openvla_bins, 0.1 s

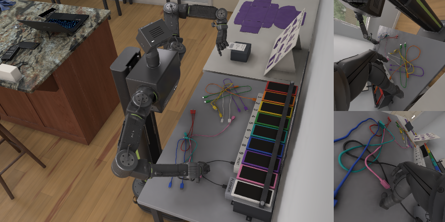R 169 315 1586, 23 72 66, 40 -69 61, 34, tips 13 7 93, 13 71 93, 6 36 62, -8 34 55, -18 33 50. L 341 -364 1926, 47 73 50, 51 -68 53, 61, tips 13 11 103, 13 -89 104, 5 -37 63, -8 -34 56, -18 -33 50. Base. Camera 1370, -11 -69 -71

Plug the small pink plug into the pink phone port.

128 127 127 128 128 128 108 128 128 128 128 128 128 128 128 128 128 128 128 128 128 128 128 128 128 128 128 128 194 128 128 128 128 128 128 128 128 128 128 128 128 128 128 128 128 128 128
